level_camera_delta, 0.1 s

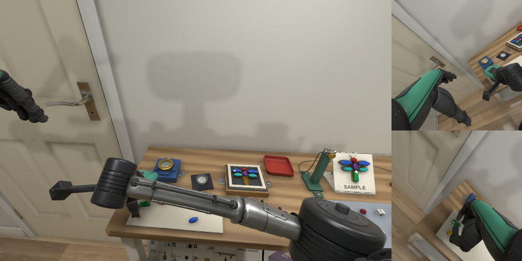R -152 409 298, 1 100 0, -10 0 99, 8, tips 18 31 107, 18 63 108, 6 44 74, -10 40 66, -22 39 59. L -278 137 218, 0 100 0, -7 0 -100, 96, tips 15 12 123, 21 -106 124, 4 -106 125, -13 -107 122, -28 -104 102. Base. Camera 434, -1 52 85, 100 1 0

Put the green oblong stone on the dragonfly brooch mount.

R506509507500502500501t500500500i500500500m500500500r500500500l500500499 L500500500
